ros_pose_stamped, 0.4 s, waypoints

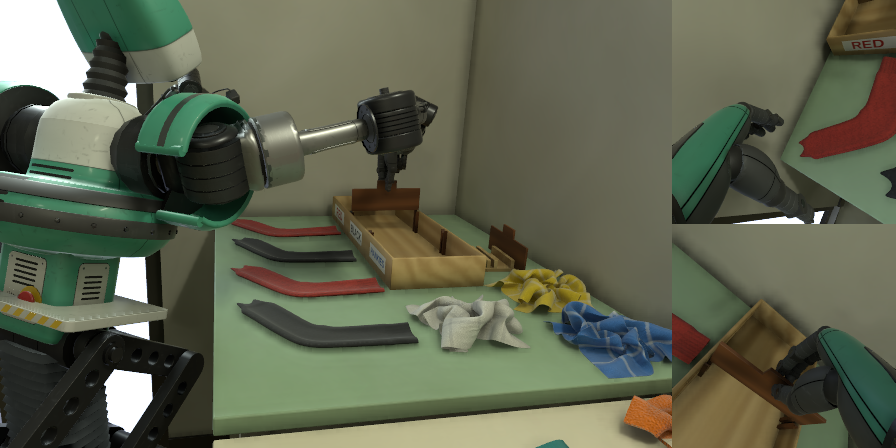R 712 -264 129, 3 4 -100, 73 68 5, 0, tips 14 39 124, 21 54 125, 5 52 125, -10 43 56, -22 42 51. L 532 87 160, 0 0 -100, -100 0 0, 96, tips 15 12 123, 21 -106 124, 4 -106 125, -13 -107 122, -28 -104 102. Base. Camera -527 -700 377, 88 40 -26, 43 -90 4
right_pose: {position: {x: 0.7122, y: -0.2636, z: 0.1288}, orientation: {x: 0.401, y: 0.916, z: 0.026, w: 0.007}}
right_gripper: {position: 0.0000}
right_thumb: {thumb_x: 0.0144, thumb_y: 0.0385, thumb_z: 0.1243}
right_index: {index_x: 0.0214, index_y: 0.0535, index_z: 0.1250}
right_middle: {middle_x: 0.0053, middle_y: 0.0517, middle_z: 0.1250}
right_ring: {ring_x: -0.0102, ring_y: 0.0427, ring_z: 0.0560}
right_little: {little_x: -0.0221, little_y: 0.0421, little_z: 0.0507}
left_pose: {position: {x: 0.5317, y: 0.0868, z: 0.1600}, orientation: {x: -0.707, y: 0.707, z: 0.001, w: 0.001}}
left_gripper: {position: 0.0960}
left_thumb: {thumb_x: 0.0150, thumb_y: 0.0120, thumb_z: 0.1231}
left_index: {index_x: 0.0211, index_y: -0.1057, index_z: 0.1242}
left_middle: {middle_x: 0.0040, middle_y: -0.1062, middle_z: 0.1253}
left_ring: {ring_x: -0.0126, ring_y: -0.1069, ring_z: 0.1215}
left_little: {little_x: -0.0281, little_y: -0.1044, little_z: 0.1022}
base: {forward: 0.0000, left: 0.0000, turn_left: 0.000}

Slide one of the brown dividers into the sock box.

right_pose: {position: {x: 0.7114, y: -0.2637, z: 0.1255}, orientation: {x: 0.408, y: 0.913, z: 0.026, w: 0.008}}
right_thumb: {thumb_x: 0.0135, thumb_y: 0.0645, thumb_z: 0.1123}
right_index: {index_x: 0.0200, index_y: 0.0402, index_z: 0.1191}
right_middle: {middle_x: 0.0049, middle_y: 0.0372, middle_z: 0.1164}
right_ring: {ring_x: -0.0106, ring_y: 0.0422, ring_z: 0.0558}
right_little: {little_x: -0.0217, little_y: 0.0421, little_z: 0.0506}
left_pose: {position: {x: 0.5317, y: 0.0870, z: 0.1595}, orientation: {x: -0.707, y: 0.707, z: 0.000, w: 0.000}}
base: {forward: 0.0001, left: -0.0004, turn_left: 0.000}
